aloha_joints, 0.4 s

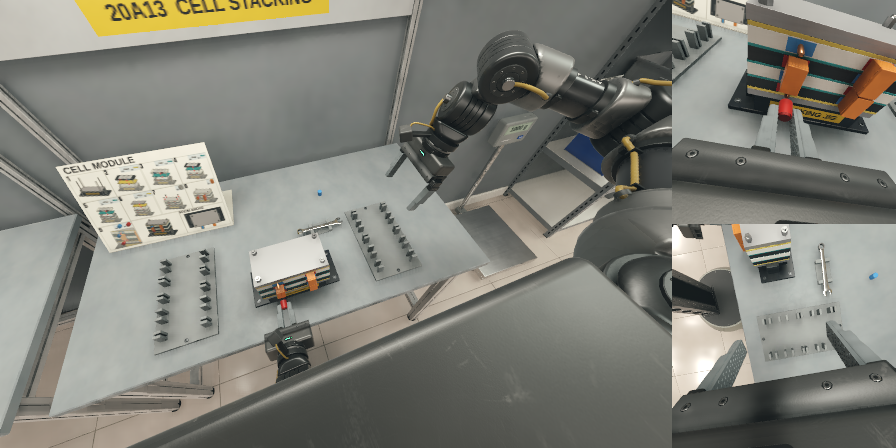R joints 84 64 -73 119 -81 12 56, 453 -324 1171, 8 37 -92, 100 0 8, 100. L joints -12 4 -68 101 67 -13 -6, 359 32 920, 94 -4 -35, -4 -100 0, 16. Torso joints 914. Base. Camera 118 -27 1600, 55 -21 -81, -35 -94 0
[-0.208, 0.076, -1.188, 1.757, 1.168, -0.223, -0.106, 0.15, 1.461, 1.122, -1.269, 2.078, -1.409, 0.211, 0.974, 0.91, 0.914, 0.000, 0.000, 0.000]

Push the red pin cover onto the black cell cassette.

[-0.203, 0.067, -1.183, 1.752, 1.171, -0.227, -0.110, 0.00, 1.461, 1.122, -1.269, 2.076, -1.409, 0.211, 0.972, 0.91, 0.914, 0.000, 0.000, 0.000]
